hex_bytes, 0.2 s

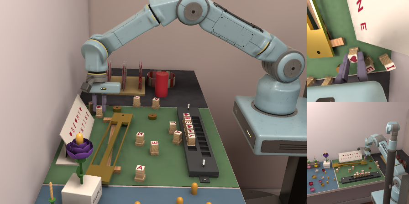R -170 508 1062, 0 98 -20, -100 0 0, 18. Camera 540, 2 41 91, 100 -4 0

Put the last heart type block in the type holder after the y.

82080175D800800800E28
